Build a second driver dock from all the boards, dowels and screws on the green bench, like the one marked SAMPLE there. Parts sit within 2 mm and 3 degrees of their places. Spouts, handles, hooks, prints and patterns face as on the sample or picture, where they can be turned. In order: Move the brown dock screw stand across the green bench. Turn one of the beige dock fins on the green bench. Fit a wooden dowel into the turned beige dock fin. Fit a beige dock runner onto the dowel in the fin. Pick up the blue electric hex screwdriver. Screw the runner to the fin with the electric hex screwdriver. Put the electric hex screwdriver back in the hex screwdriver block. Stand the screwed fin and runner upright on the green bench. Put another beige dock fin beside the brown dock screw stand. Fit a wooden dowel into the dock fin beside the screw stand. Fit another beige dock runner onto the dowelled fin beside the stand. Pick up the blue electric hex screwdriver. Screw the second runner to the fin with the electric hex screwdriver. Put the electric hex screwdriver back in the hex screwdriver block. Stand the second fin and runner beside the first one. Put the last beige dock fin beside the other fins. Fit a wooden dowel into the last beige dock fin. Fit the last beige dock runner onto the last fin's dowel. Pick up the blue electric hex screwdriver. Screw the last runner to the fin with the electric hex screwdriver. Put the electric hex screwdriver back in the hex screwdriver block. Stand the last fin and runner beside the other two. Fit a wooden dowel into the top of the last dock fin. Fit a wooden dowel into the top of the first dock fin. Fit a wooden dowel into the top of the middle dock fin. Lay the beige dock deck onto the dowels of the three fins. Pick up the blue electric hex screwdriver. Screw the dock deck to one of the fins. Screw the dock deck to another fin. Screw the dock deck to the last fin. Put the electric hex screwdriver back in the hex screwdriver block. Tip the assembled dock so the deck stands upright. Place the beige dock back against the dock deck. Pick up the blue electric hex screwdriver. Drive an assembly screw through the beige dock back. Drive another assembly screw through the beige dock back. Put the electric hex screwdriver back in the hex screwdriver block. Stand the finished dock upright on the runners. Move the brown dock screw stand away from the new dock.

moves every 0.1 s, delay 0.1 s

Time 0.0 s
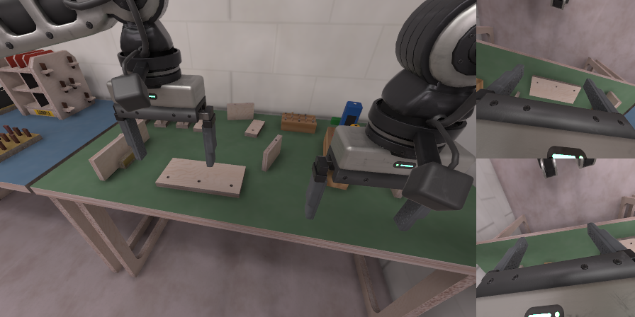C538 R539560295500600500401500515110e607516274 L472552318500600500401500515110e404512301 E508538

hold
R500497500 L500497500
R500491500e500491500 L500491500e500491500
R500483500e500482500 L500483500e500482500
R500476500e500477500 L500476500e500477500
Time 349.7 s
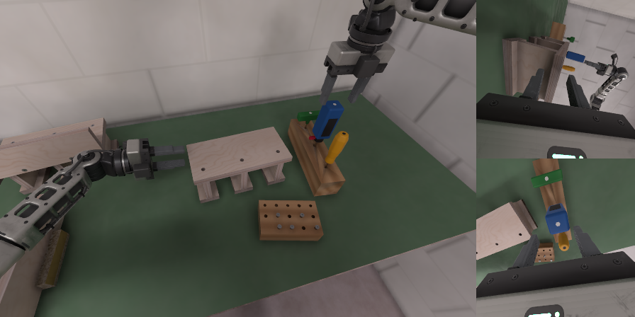C550 R559574361499600501599501513064e593519297 L461606343595512530511401504042e400586257 E500550

L497501499503500492500
hold
R500501500 L500500500500500499500
L500500500
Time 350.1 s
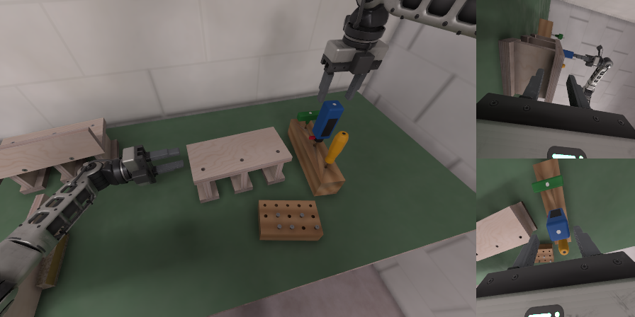C550 R559574363499600500599501513064e592519298 L459607343595500530500400500042e403588257 E500550

L500500500500500500500
R500501500
R501503500 L502500500
R502508500500499501500 L505500501
R503518500500499502500 L510500503
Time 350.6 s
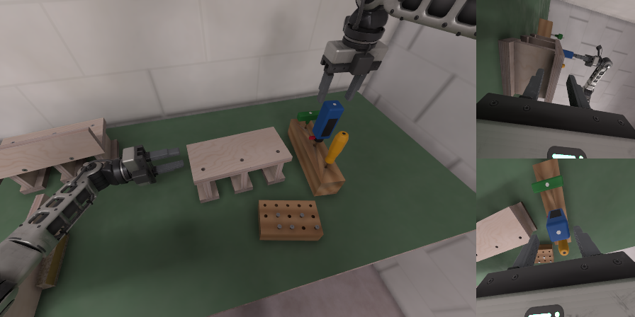C550 R559575363499600500599501513064e592520298 L460607343595500530500400500042e403588257 E500550

R503528500501499502500 L513500504
R502536500 L515500505
R500539500 L515500505
R499535500 L511500503
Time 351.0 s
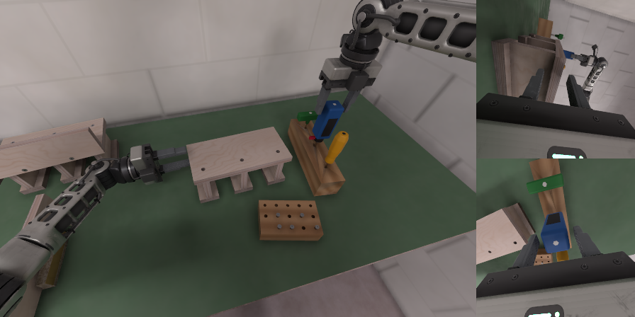C550 R560588362497600501599503514064e594526298 L466607345595500530500400500042e406589259 E500550

R499527501 L506500502
R499517500
R500509500 L501500500
hold
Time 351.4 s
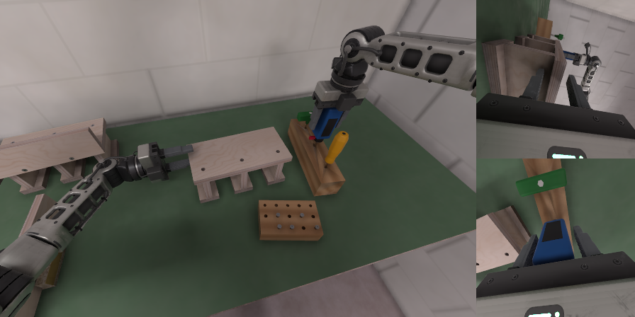C550 R560598362497600501599503515064e593530298 L468607345595500530500400500042e406589260 E500550

hold
hold
hold
R500500500500500500460 L500502500500501500460
R500500500500500500460 L500504500500501500460
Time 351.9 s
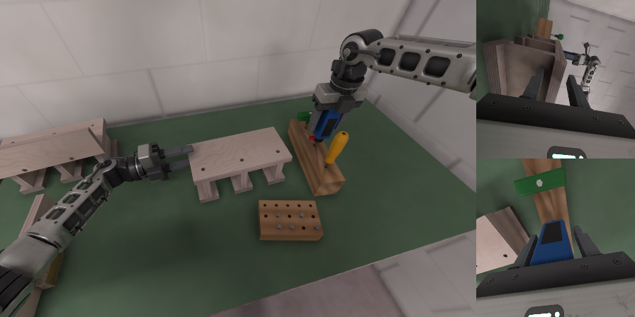C550 R560598363497600501599503515046e593530298 L468607345596500529500400500037e407589260 E500550

R500500500500500500460 L500503500500500500463
R500500500500500500490 L500505500
R500500500500500500490
R500499500500500500490
R500494500
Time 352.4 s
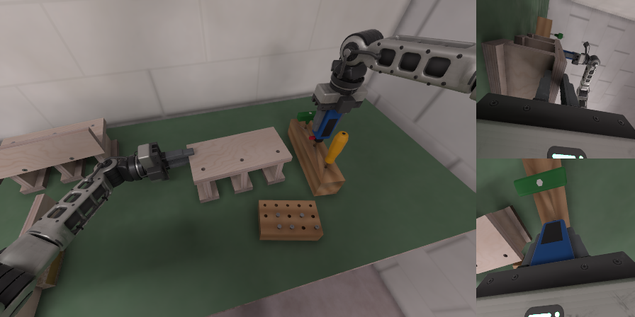C550 R560598363497600502599503515042e593530298 L468607346596500529500400500018e407589260 E500550

R500487501
R500475501
R499465500e501481499
R498458498500499500500
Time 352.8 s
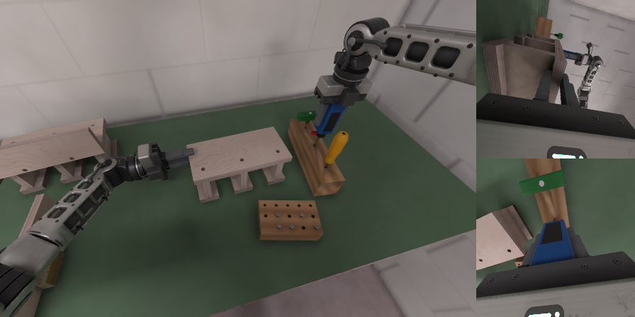C550 R560589363497600501599503514042e594526298 L468607346596500529500400500018e407589260 E500550

R496458494499498500500
R490463484499495500500
R483469473500492499500
R477477463500490499500
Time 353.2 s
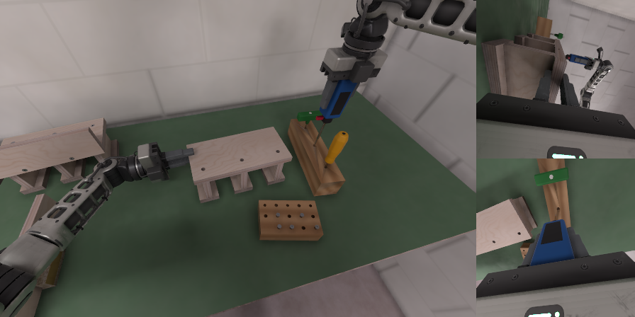C550 R556573356498600501598502521042e597518295 L468607346596500529500400500018e407589260 E500550

R473485457499489500500
R471492454499489500500
R471496453500489499500
R471501452499488499500e503494496
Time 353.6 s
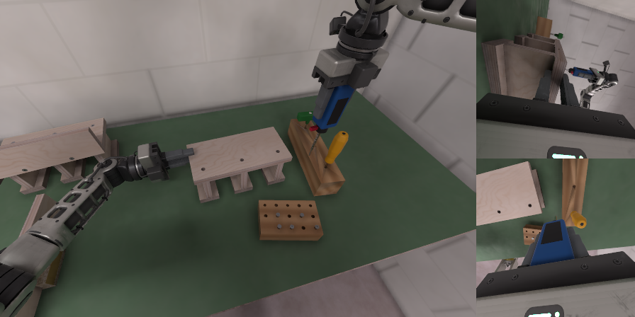C550 R544569337499600501593501537042e601516291 L468607346596500529500400500018e407589260 E500550

R470504452499488500500e499494499
R470507453499489500500
R471511454499489500500
R474518459499489499500
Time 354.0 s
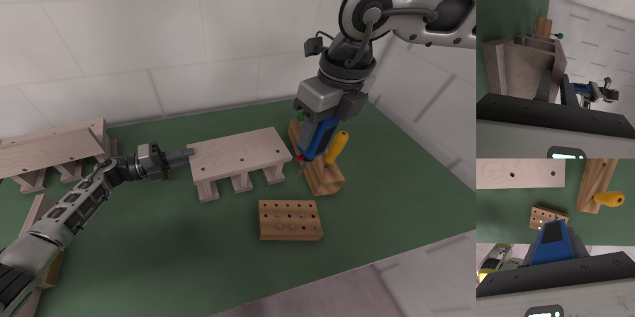C550 R532572317499600500585500552042e600514292 L468607346596500529500400500018e407589260 E500550

R478524465499489499500
R485524475500492500500
R491519486500495501500
R496512495
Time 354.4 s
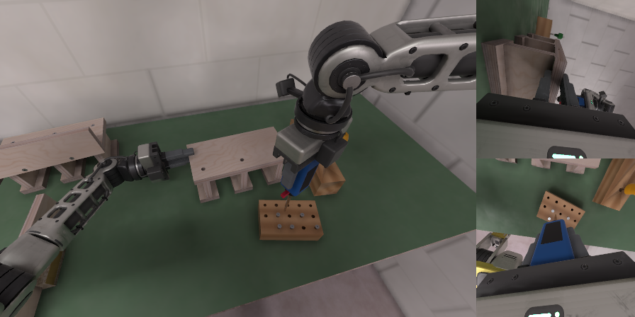C550 R525581306500600501579500562042e596518295 L468607346596500529500400500018e407589260 E500550

R498506499
hold
hold
hold
R498500503
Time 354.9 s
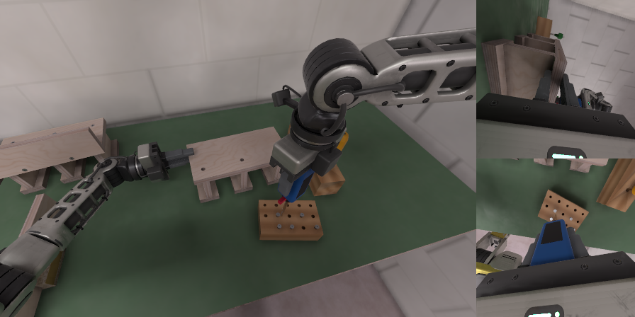C550 R525583305500600500578500562042e596519296 L468607346596500529500400500018e407589260 E500550

R496501505
R496503505
R497505504
R499506503
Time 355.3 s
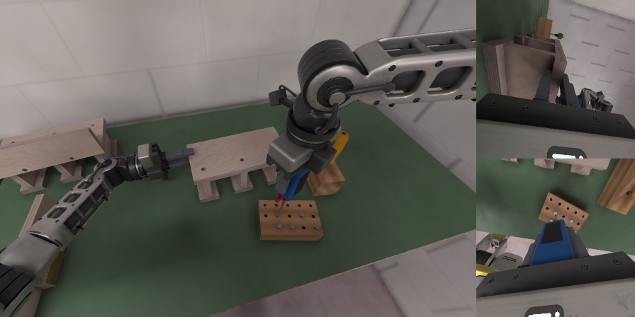C550 R523585307500600500578500562042e594519297 L468607346596500529500400500018e407589260 E500550

R500507501
R500506500
R500505500
hold
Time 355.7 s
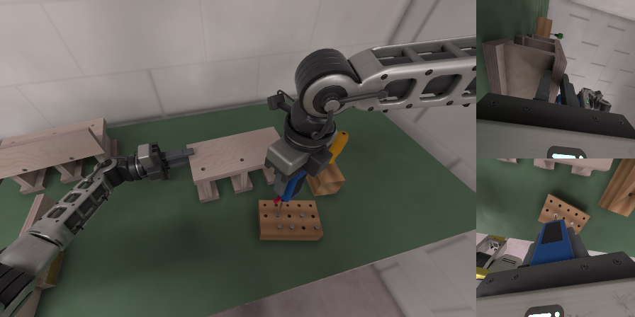C550 R523586307499600501578500562042e594521297 L468607346596500529500400500018e407589261 E500550

R501505500
hold
hold
R501501500
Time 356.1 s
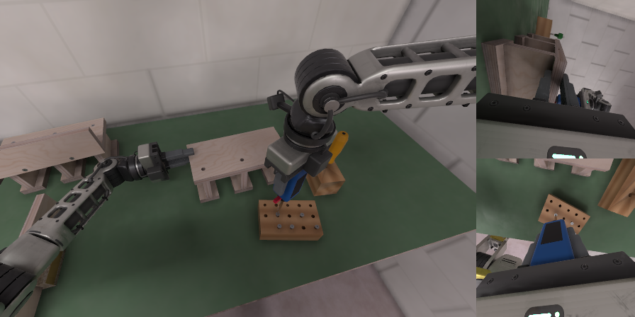C550 R523586307499600501578500562042e594521297 L468607346596500529500400500018e407589261 E500550

R501495500
R500483500
R499470500e500482497
R499464501e500479496
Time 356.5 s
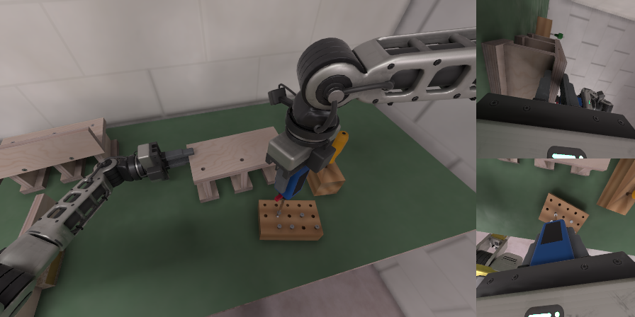C550 R523580307500600500578500562042e594517296 L468607346596500529500400500018e407589260 E500550

R499465501e499481496
R496471503500498500500
R491476505500495500500
R480475511500490499500
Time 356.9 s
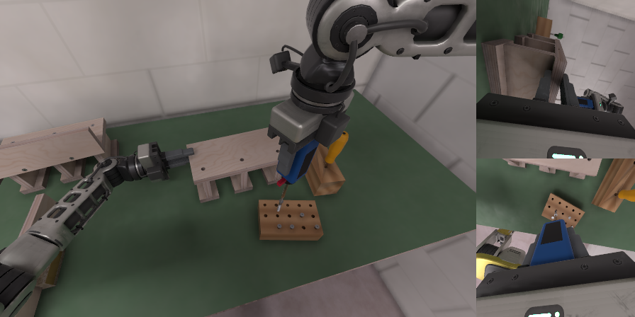C550 R521566309500600500575500566042e593511296 L468606346596500529500400500018e407589260 E500550

R468471517500487500500
R458474521500485500500
R453480524500485500500
R450486525500485500500
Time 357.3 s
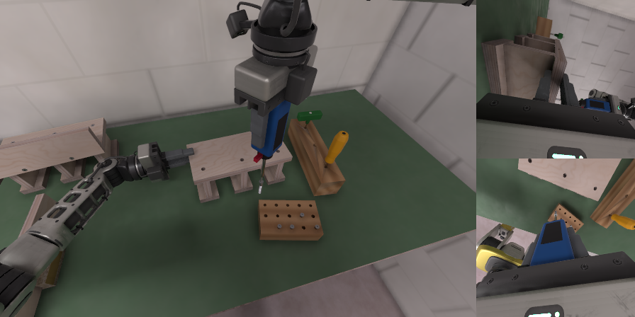C550 R505557316500600500561500579042e576506303 L468606346596500529500400500018e407589260 E500550

R450490526500485500500
R450494526500485500500
R452496525501486501500
R463500520501489501500
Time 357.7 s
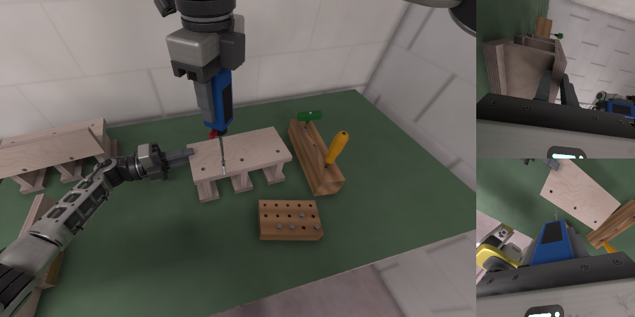C550 R484554327500600499543501590042e553506306 L468606346596500529500400500018e407589260 E500550

R477503514501493500500
R490504507
R497503503
hold
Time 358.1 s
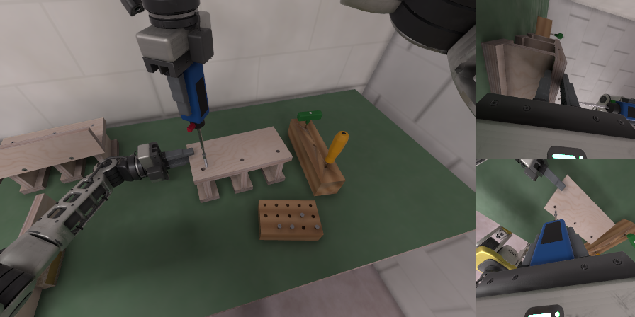C550 R478555330500600500537500593042e545508306 L468606346596500529500400500018e407589260 E500550

hold
hold
R497501502
R494503503
R492505502
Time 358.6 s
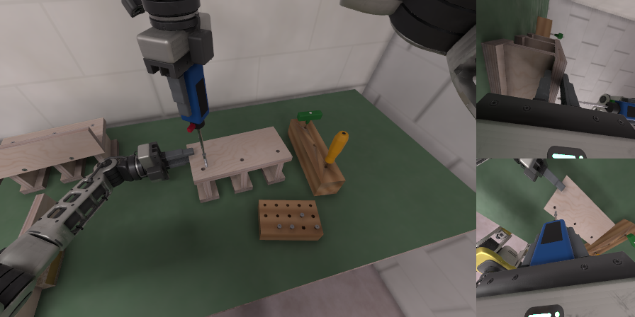C550 R477556331500600500537500593042e544508306 L468606346596500529500400500018e407589260 E500550

R494505502
R497506502
R499506501
R500507501
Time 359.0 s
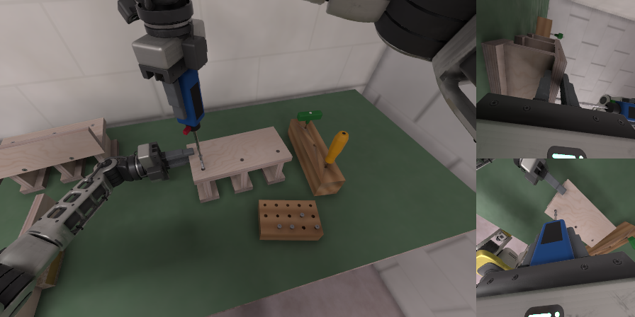C550 R475559331500600500537500593042e542510306 L468606346596500529500400500018e407589260 E500550

R500507501
R500508500
R500508500
R500508501
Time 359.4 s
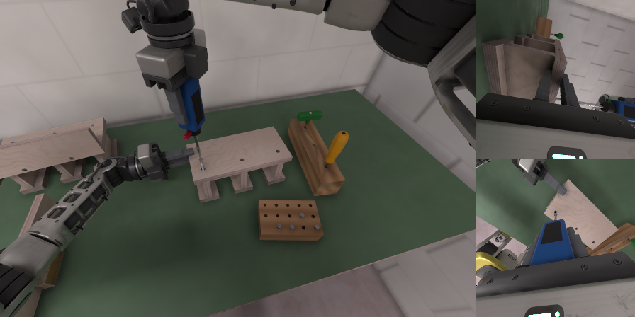C550 R475562331500600500537500593042e543512307 L468606346596500529500400500018e407589260 E500550

R500508501
R500507500
R500509500
hold
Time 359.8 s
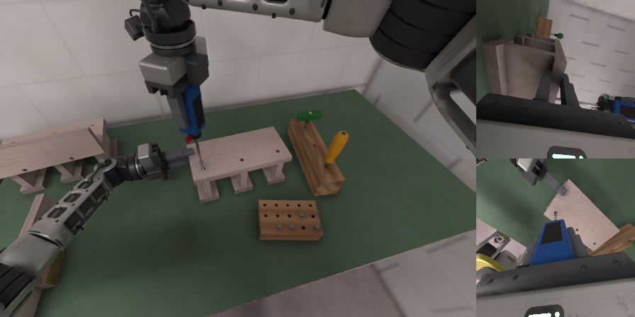C550 R475564331500600501537499593042e543512307 L468607346596500529500400500018e407589261 E500550

R500509501499500500500
hold
hold
hold
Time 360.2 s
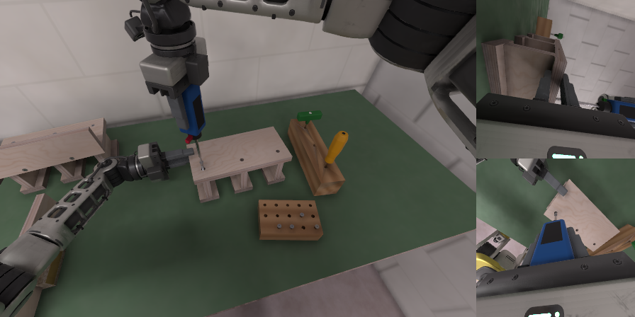C550 R475564331500600500536500593042e542512307 L468607346596500529500400500018e407589261 E500550

R500509501
R502513502
R504518502
R504521502
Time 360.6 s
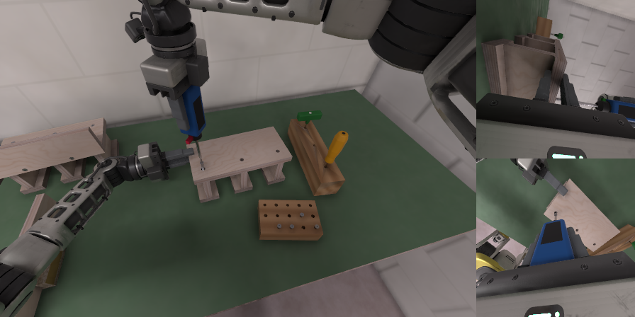C550 R475565332500600500536500593042e543513308 L468607346596500529500400500018e407589261 E500550

R503523502
hold
hold
hold
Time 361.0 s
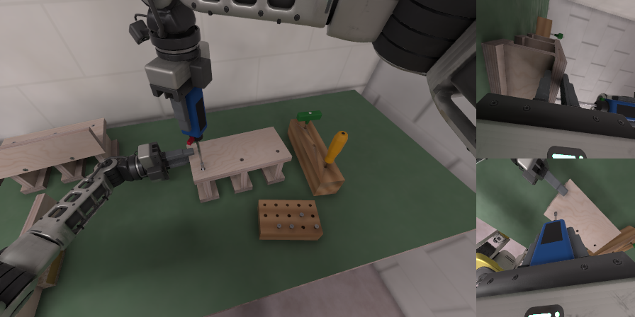C550 R476566332499600500535501594042e544514308 L468607346596500529500400500018e407589261 E500550

hold
hold
R502520503
R502520503
